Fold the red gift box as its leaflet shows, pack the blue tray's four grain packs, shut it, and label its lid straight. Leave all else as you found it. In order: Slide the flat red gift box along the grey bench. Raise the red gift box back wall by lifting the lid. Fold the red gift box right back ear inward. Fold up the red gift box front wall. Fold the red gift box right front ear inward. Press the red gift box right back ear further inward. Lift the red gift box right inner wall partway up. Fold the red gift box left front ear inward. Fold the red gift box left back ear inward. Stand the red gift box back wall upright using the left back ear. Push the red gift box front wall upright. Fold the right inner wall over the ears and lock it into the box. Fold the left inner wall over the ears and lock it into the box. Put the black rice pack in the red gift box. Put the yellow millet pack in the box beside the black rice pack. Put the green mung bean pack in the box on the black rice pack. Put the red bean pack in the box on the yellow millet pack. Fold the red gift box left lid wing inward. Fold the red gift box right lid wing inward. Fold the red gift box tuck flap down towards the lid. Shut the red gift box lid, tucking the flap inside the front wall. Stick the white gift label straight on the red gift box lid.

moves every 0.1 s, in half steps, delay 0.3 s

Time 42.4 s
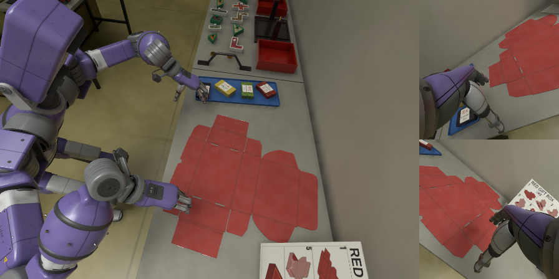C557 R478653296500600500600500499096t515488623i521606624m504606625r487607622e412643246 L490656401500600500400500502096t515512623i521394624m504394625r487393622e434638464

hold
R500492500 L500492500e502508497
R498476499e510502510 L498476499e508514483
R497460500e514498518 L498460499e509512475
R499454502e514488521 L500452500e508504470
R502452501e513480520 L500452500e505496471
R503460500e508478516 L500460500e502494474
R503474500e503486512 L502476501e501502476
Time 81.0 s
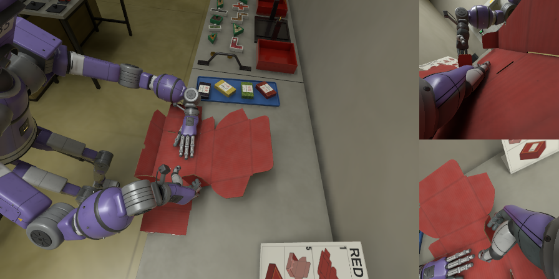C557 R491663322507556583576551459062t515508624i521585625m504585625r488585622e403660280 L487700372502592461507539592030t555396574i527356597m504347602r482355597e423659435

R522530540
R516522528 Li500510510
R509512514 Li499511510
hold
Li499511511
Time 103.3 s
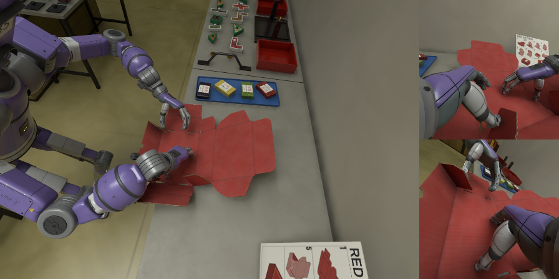C557 R479684341502600502554497584096t515489623i521606624m504606625r488607621e406660287 L475671381504570428402516510071t514498623i521412625m504411625r488412621e401644475

L551496549495484529500
L566494533496486535500e544494476
L570494524495486536500
L571500516495484536500
L570508508495482536500
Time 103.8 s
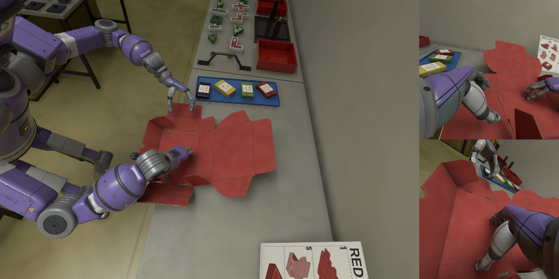C557 R479684341502600502554497584096t515489623i521606624m504607625r488607621e406660287 L482670401506569428400502494068t515495625i521412625m504411625r488412621e395638480

L568518497494480534500
L566524490496478532500
L568530484497476530500
L561528476497478528500
L536516450498486519500
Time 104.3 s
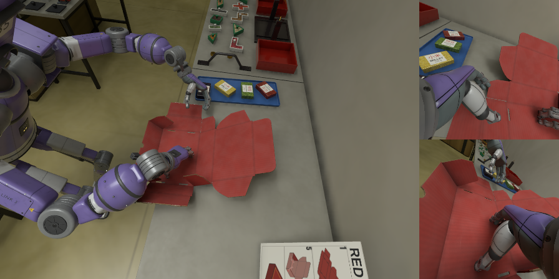C557 R479684341502600501554497584096t515489623i521606624m504607625r488607621e406660287 L499670404495565424407470480068t515495625i521412625m504411625r488412621e410639468

Rm499503501 L507500432e524490468
L474478445
L452460471
L445454476
L453458459
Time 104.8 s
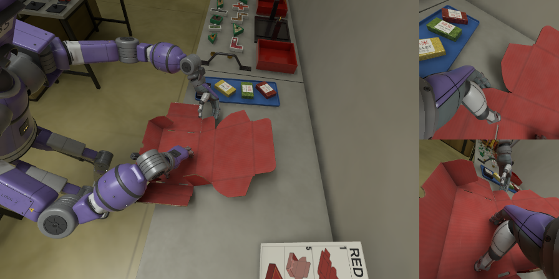C557 R479684341502600502554497584096t515489623i521606624m504606625r488607621e406660287 L509674394493561421418451469068t515495625i521412625m504411625r488412621e423638453

Rt501504501 L467470442m500501500
L477484432499500502500
Rm500503501 L489504429
Rm502504501 L499518426m500504500
L506534424i502507501e524510455
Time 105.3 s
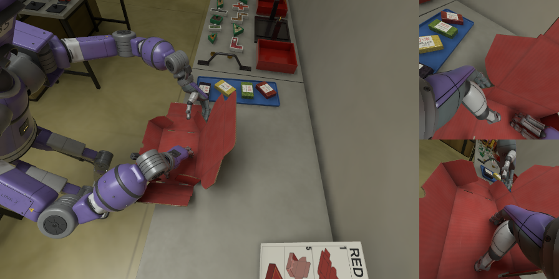C557 R479684341502600502554497584096t515489623i521606624m504606625r488607621e406660287 L497664384494562422418452468069t515495625i521411625m504410625r487411621e420635458

Rm503499501 L509544426i502511502m500505500
Rt500504501m504499501 L505538441i502515502
Rm504499501 L500530457i501521503
Rm504500501 Li500524503
Rt498505501 L495516481i499526502m500499500
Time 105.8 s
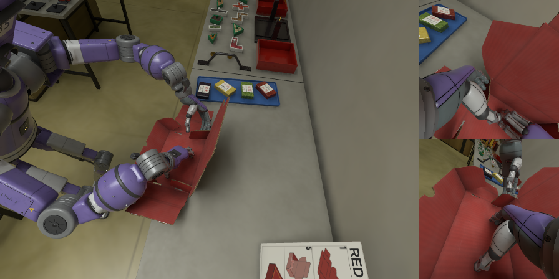C557 R480684341503600502555497583096t516489622i521606624m501608625r488607621e406660287 L498667369497562422419453466075t515495625i521399623m504413625r488411621e425636450

Rm502500501 Li498525501m500498500
L495510486i498524500
Li499521499
Rm500500501 Li499518499
hold
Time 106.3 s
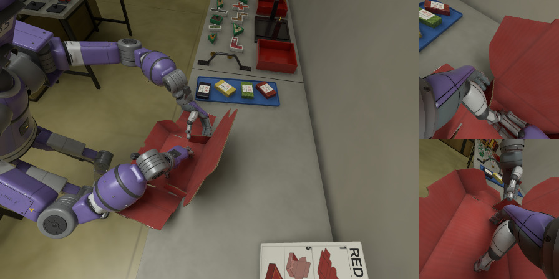C557 R479684342503600502555497584096t516489622i521606624m506607625r488607621e406660287 L499669365496562422418453466070t515495625i522409625m504413625r488411621e426637447

Rt498505501m499500501
hold
Rm499499501 L495504491i499516499
Rm499499501 L489488511i499515499
Rm498499501 L484470541
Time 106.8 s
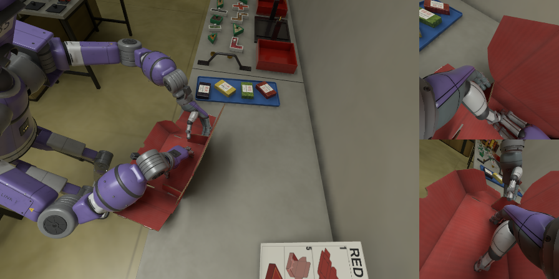C557 R479684342503600502555497584096t516489622i521606624m506607625r488607621e406660287 L499670366496562422419453466068t515495625i521413625m504412625r488411621e426637447

L489464570
L501474591i501503500
Rt499504501 L516500601i501490501
L526518598i501486501e475498536
L520520563i500488500
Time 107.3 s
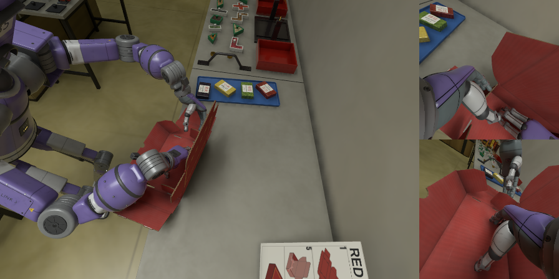C557 R479684342502600502554497584096t515489623i521606624m505607625r488607621e406660287 L496664373495562421418452468061t515495625i520427625m504412625r488411621e423636453

L510508523
hold
Rm498498502 Li500499500
Rt499504501
hold
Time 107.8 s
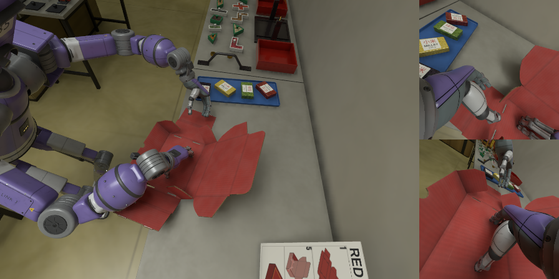C557 R479684342502600502554497584096t515489622i521606624m504607625r488607621e406660287 L499665392494561421418451469068t515495625i521413625m504412625r488411621e418635461

hold
hold
Rt500504500
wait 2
Rt500503501 L504504495500502500500
L503500470500516497500
L502498441498530493500
L504496425497538490500
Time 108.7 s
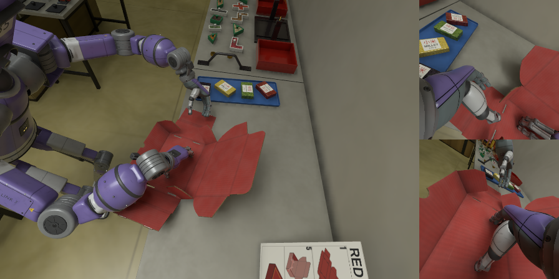C557 R479684342502600502554497584096t515489622i521606624m504607625r488607621e406660287 L499665392494561421418452469068t515495625i521412625m504412625r488411621e418635461

L503496424499536492500
Rm498498501 L493494427499528492500
L482496428499520494500e518496471
L478502430
L481510433
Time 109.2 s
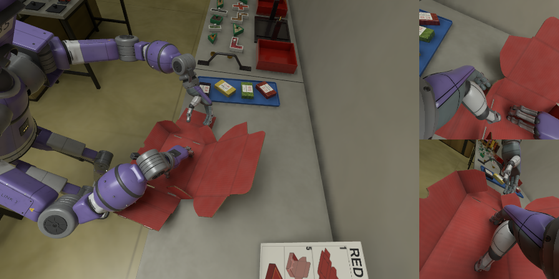C557 R479684342503600502554497584096t515489622i521606624m504606626r488607621e406660287 L499664378478561424411456490068t515495625i521412625m504412625r488411621e424637452

L493520437
Rt501504501 L505528441
L510528447
L509524459
Rm499498501 L507516475
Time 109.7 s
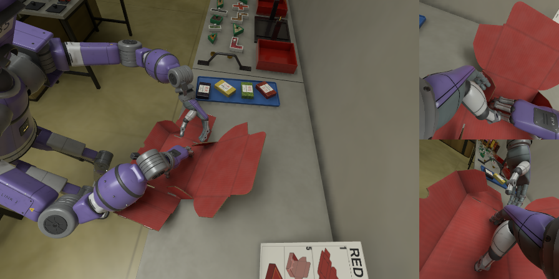C557 R479684342502600502554497584096t515489623i521606624m504606625r488607621e406660287 L494665360473562426409459498068t515495625i521411625m504412625r488411621e428637444

Rm499498501 Lt500499500
Lt501497500
L500508493500500500500t502497500
Lt502496500
hold
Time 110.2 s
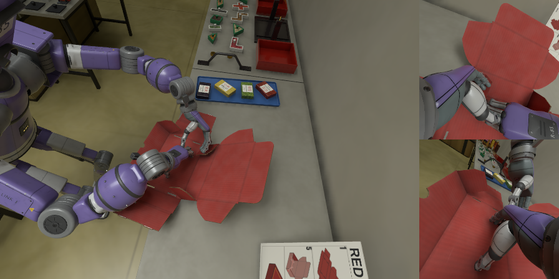C557 R479684342502600502554497584096t515490623i521606624m504607625r488607621e406660287 L495669352473562426409458499070t514497624i521412625m504412625r488411621e430639437

hold
Rm498496502 Lt503496501
Lt503495501i501500500
Ri499501500
Lt503495501
hold
Rm497495501 Lt504494501i500499500
hold
Li499499500
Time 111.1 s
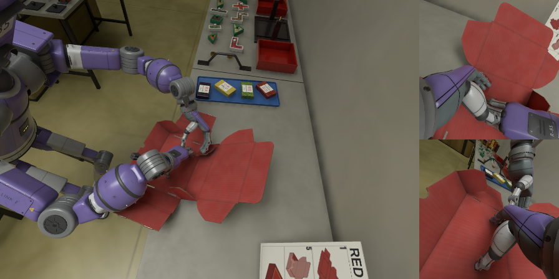C557 R479684342502600502554497584096t515490623i521604625m504607625r488607621e406660287 L495669352472561426409458499069t514496624i522412625m504412625r488411621e430639437

Ri501503499m497495502 Lt504494501
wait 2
Ri500502499m497494502 Lt505494501
Rt502503501 L502508494
Lt505493500
hold
Rt502502501m497494502
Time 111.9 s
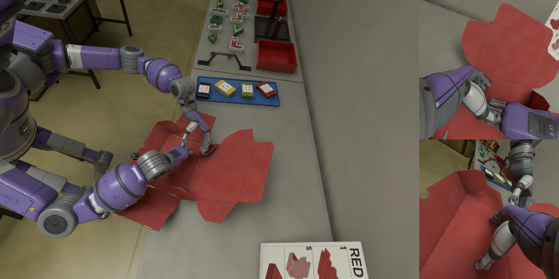C557 R479684342501600502554497584096t515490623i521606624m504607625r488607621e406660287 L495669352472561426409458500069t514496625i521412625m504412625r488411621e430639437

hold
Rt502502500
Lt505493501
Ri500504498 Lt505492501
Ri500505498m497493501
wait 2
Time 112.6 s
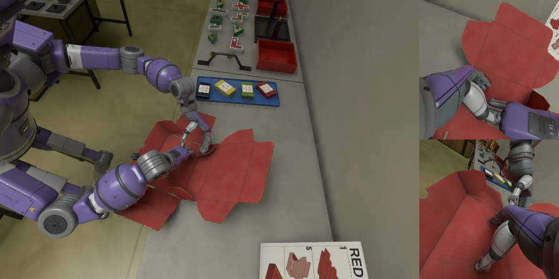C557 R479684342501600503554497584096t515490623i521604625m504607625r488607621e406660287 L495669352472561426409458500069t515495624i521412625m504412625r488411621e430639437

Rm497493502
Lt505492500i501500500
hold
Rm497492502 L503506500
L499492524
Ri500502499 L496478555
Ri501500500 L504470581t501497500i499500500
Ri500499500 L516478591t497505500e483482548
L539496590t496506500
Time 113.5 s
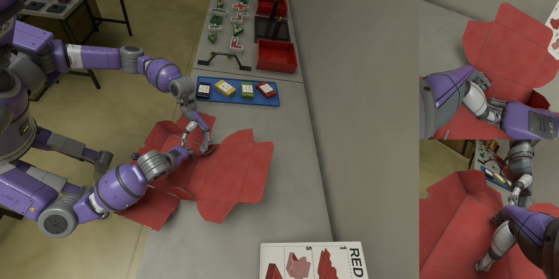C557 R479684342501600503554497584096t515489622i521607624m504607625r488607621e406660287 L495668353472561426409458500065t518491624i522412625m504412625r488411621e429639439

L552512583t497505500
L538514552
L517508518
Rm499494503
hold
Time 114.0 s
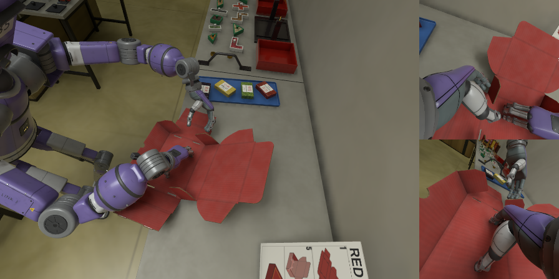C557 R479684342502600502553497584096t515489622i521602626m503606625r488607621e406660287 L501665376473562426409459499066t516493625i521412625m504412625r488411621e426637448

hold
hold
hold
hold
hold
Rm499495502
